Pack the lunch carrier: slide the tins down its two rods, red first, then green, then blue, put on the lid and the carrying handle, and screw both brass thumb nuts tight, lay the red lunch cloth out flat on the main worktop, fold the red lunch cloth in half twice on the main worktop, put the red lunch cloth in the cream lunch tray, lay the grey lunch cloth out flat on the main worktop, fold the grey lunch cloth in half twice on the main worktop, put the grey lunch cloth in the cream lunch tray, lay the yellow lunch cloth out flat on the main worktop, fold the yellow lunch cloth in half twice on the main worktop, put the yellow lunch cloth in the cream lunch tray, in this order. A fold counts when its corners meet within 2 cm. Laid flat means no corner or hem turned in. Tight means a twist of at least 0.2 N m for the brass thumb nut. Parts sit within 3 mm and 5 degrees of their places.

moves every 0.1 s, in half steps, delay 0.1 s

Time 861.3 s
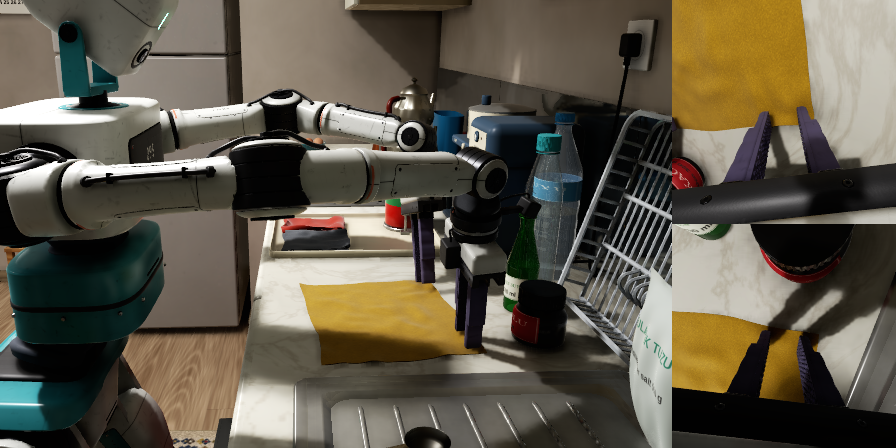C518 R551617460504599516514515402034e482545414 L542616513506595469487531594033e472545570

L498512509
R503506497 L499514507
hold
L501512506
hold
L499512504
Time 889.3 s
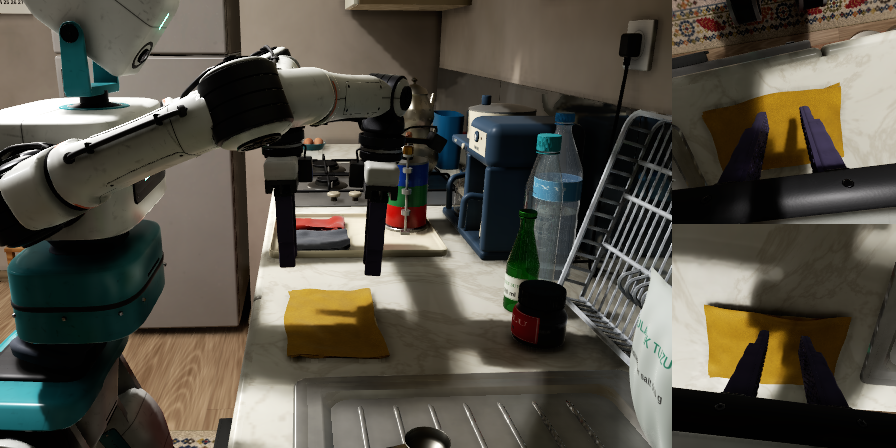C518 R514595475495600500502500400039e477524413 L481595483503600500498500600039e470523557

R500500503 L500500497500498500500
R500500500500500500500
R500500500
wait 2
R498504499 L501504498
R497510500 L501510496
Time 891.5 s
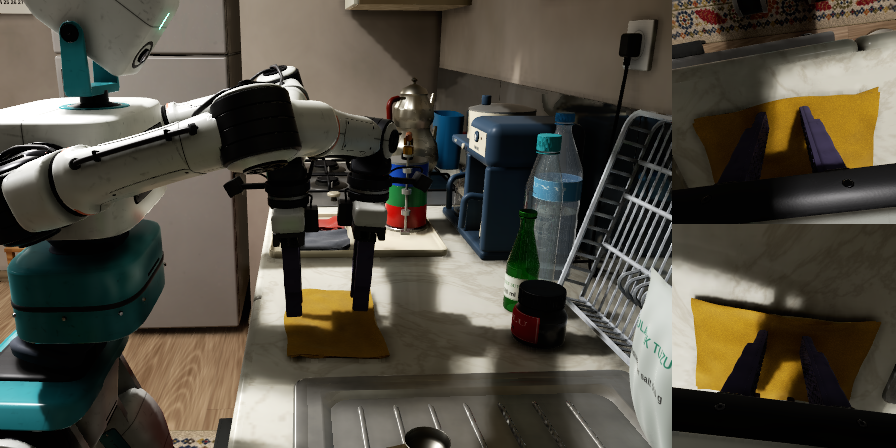C518 R509611477493600500504500400041e479531412 L484614476504600500496500600039e474532550

R502524501 L503520500
R512518502 L501512498
R520510501 L500504500
R520504501
R514502501500500500497
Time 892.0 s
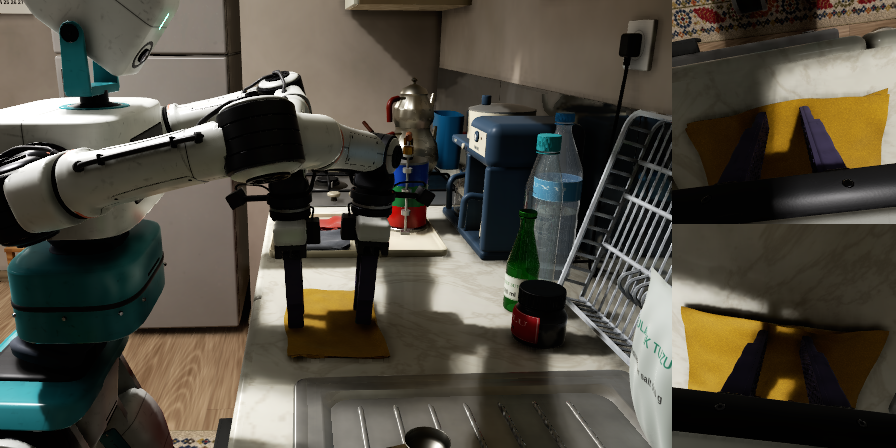C518 R511617477493600500504500400041e480534413 L484618476504600500496500600039e474535549

R507500501500500500490
R503500500500500500497
hold
R500500500500500500505
hold
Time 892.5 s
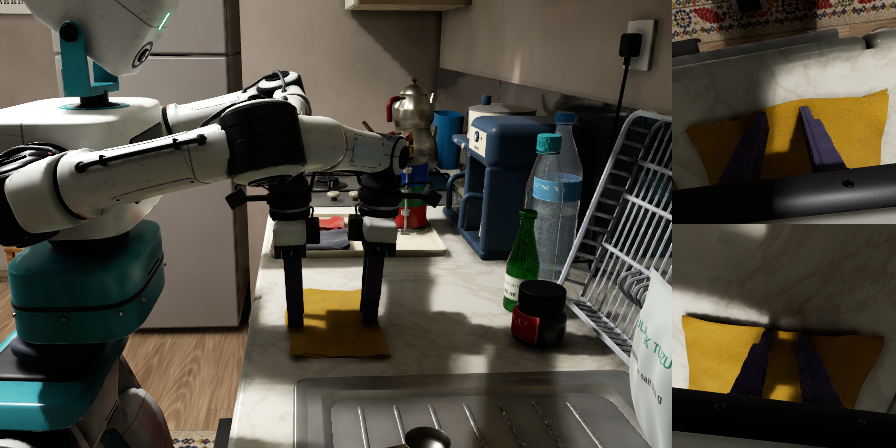C518 R513617477493600500504500400031e480535414 L484618476504600500496500600039e474535549

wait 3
R500502500 L500502500
R500504500 L500506500
R500508500 L500508500
R500508500 L500510500
R500508500
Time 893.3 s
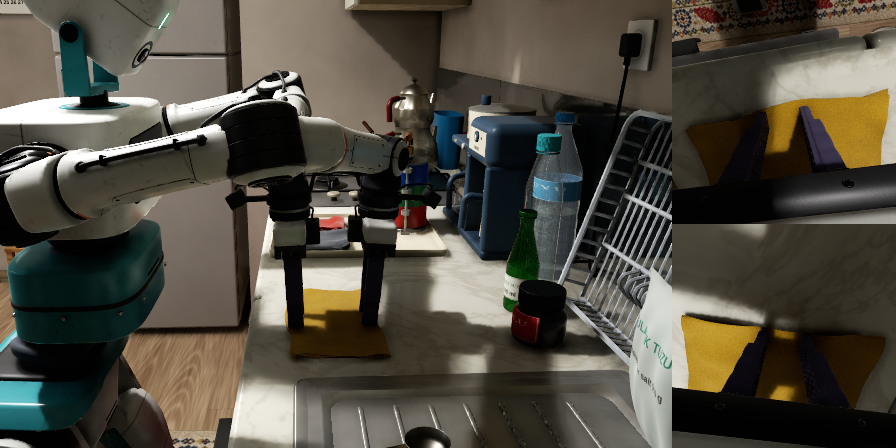C518 R513617478493600500504500400040e481535414 L484618476504600500496500600039e474535549

R500508500 L500508500
R500508500500500500495 L500508500500500500495
hold
hold
R500506500 L500510500
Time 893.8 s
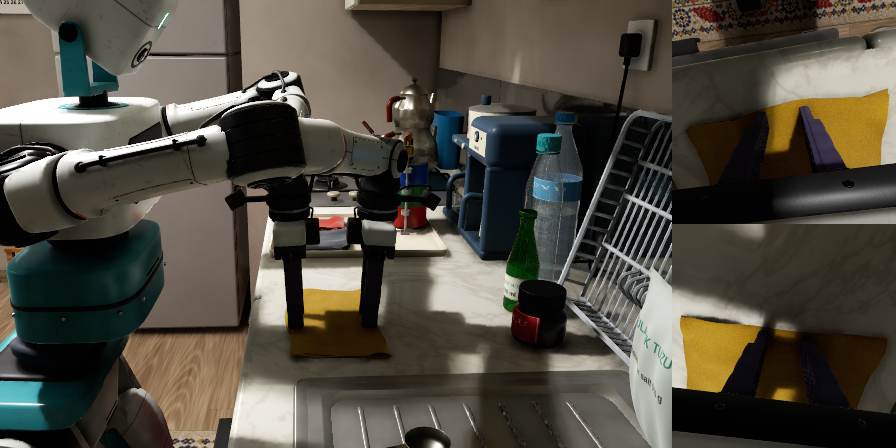C518 R513618478494600500504500400039e481535414 L484618476504600500496500600039e474535549

hold
L500508500
R500506500500500500494 L500508500499500502495
hold
R498508499
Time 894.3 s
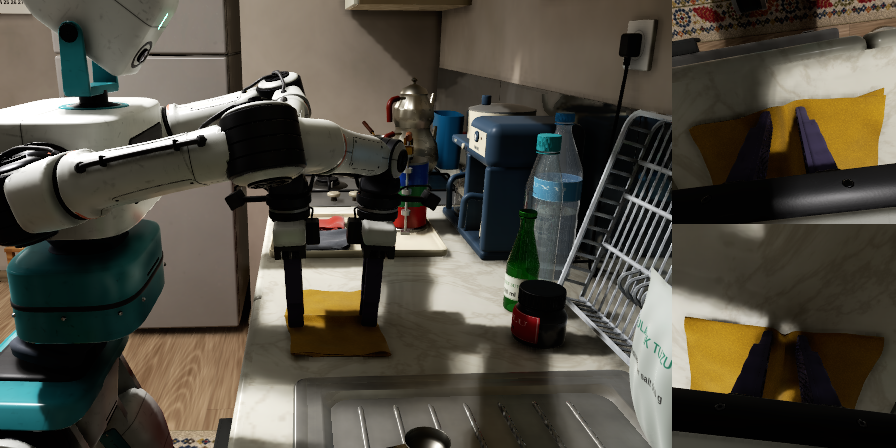C518 R513618478494600500504500400029e481535414 L484618476504600500496500600030e474535549

hold
R500506500500500503496 L500510500500500500495
hold
L500508500
R498508499
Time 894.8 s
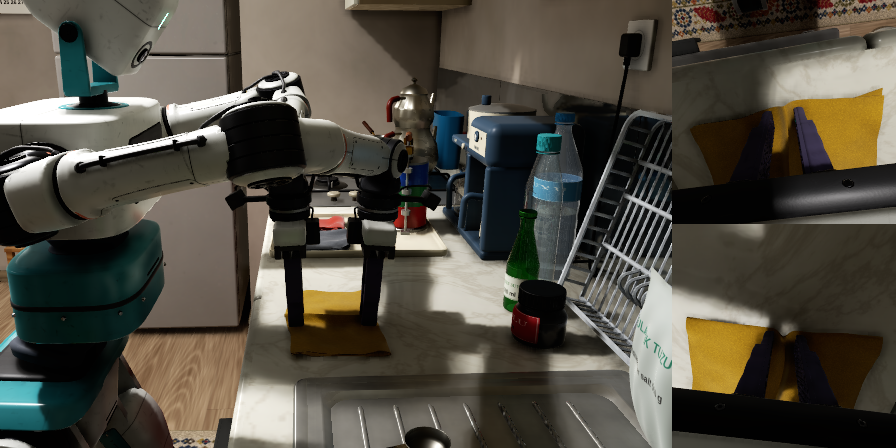C518 R513618478493600500504500400026e481535414 L484618476504600500496500600025e474535549

R498508499500500500494 L500510500500500500494
hold
R500506500
L500508500
R500508500502500501495 L500508500499500502495
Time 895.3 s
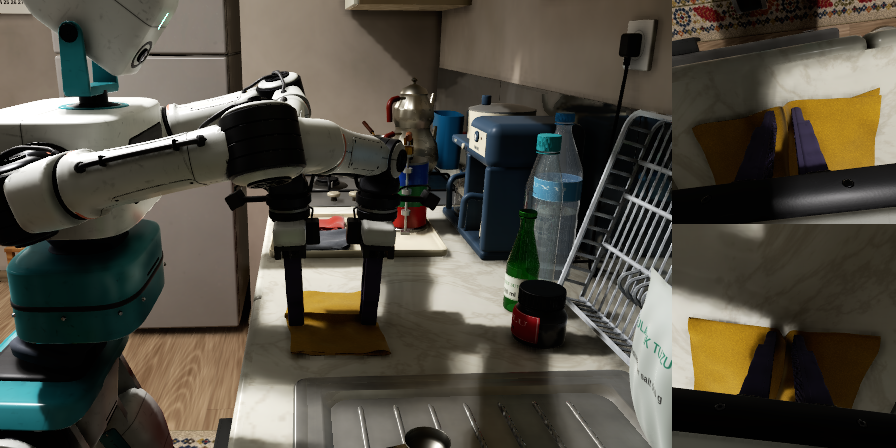C518 R513618478494600500504500400020e481535414 L484618476505600500495500600020e474535549

hold
hold
R500508500499500502500
L500510500
hold
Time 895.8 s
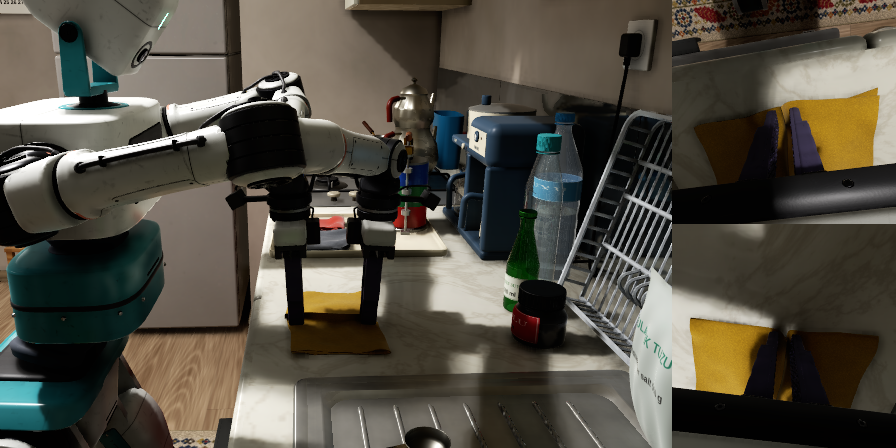C518 R513618478494600500504500400015e481535414 L484618476504600500495501600015e474535550

hold
R500508500500500500494 L500510500500500500494
hold
hold
hold
hold
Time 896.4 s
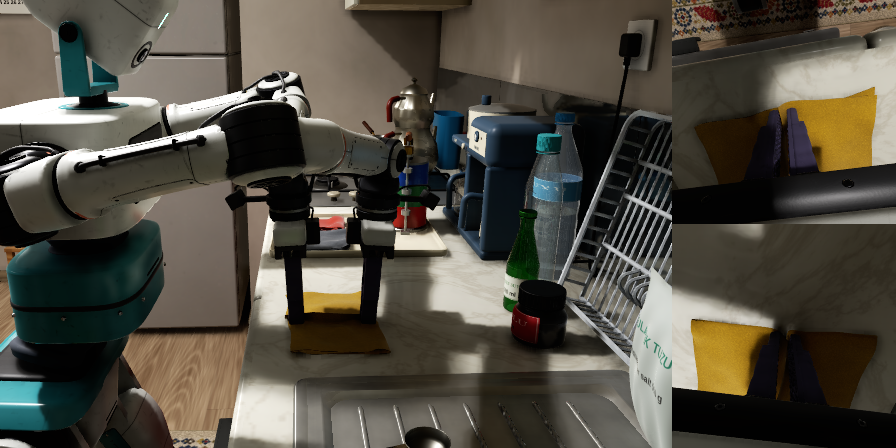C518 R513618478494600500504500400009e481535414 L484618476505600500495501600009e474535550

hold
R500508500500500503495 L500510500500500500495
R500508500500500503495
hold
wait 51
L500506500500500503500
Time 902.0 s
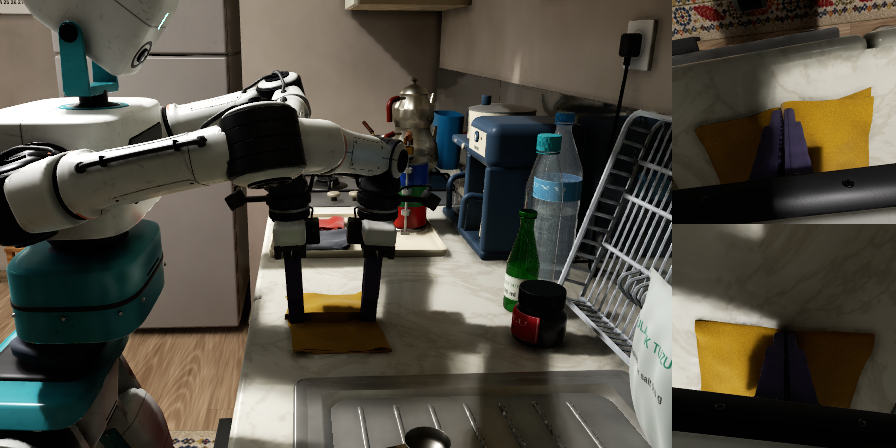C518 R513618478493600500504500400002e481535414 L484618476505600500495500600003e474535550

L500502500502502504500
L498498499503502503500
L498496499504500501512
hold
L501500498503500500500
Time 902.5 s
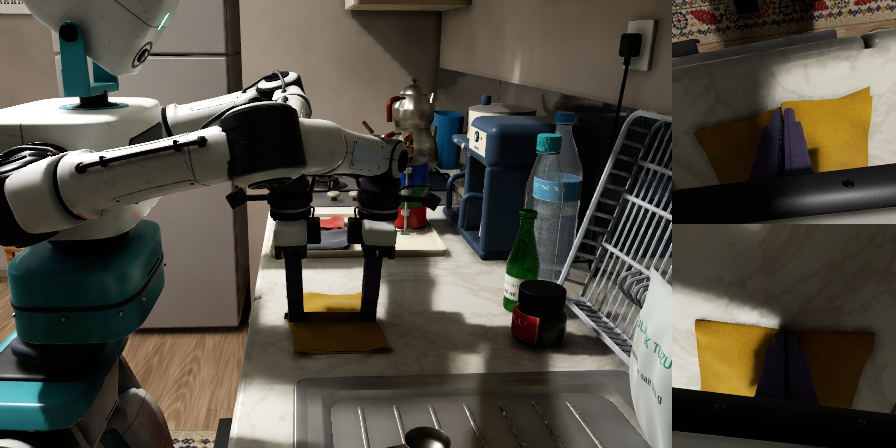C518 R513618478493600500504500400002e481535414 L484617476503600502496498600005e474535548

hold
hold
L503500497
L502500494
L502502494
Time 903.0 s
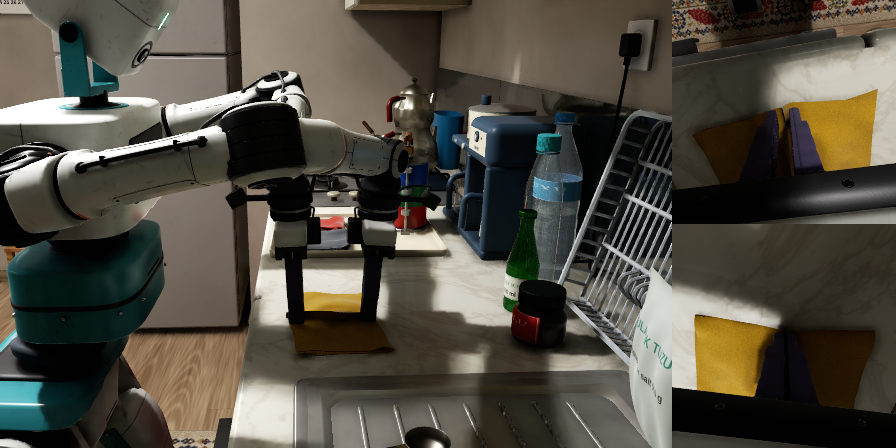C518 R513618478493600500504500400002e481535414 L485617476504600503496497600015e474535547

L504502495
hold
hold
hold
L503500500497500500504
L504500501494500501500
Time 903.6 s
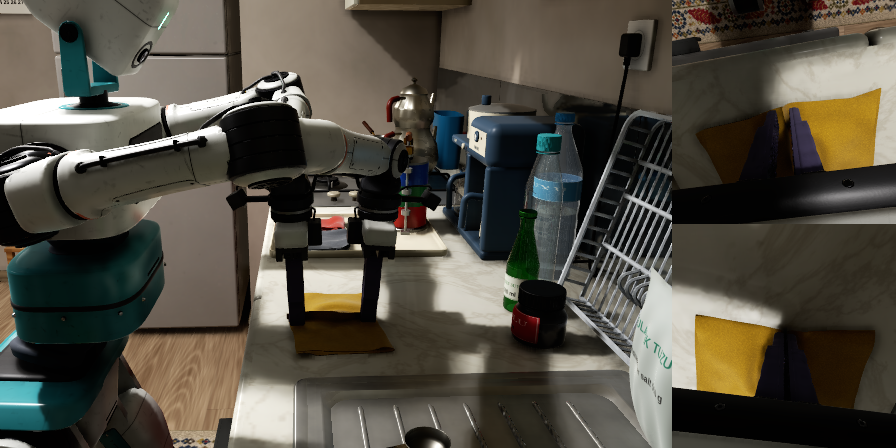C518 R513618478493600500504500400003e481535414 L485617475503600503496497600015e474535546

L504502501
hold
hold
L502502501
hold
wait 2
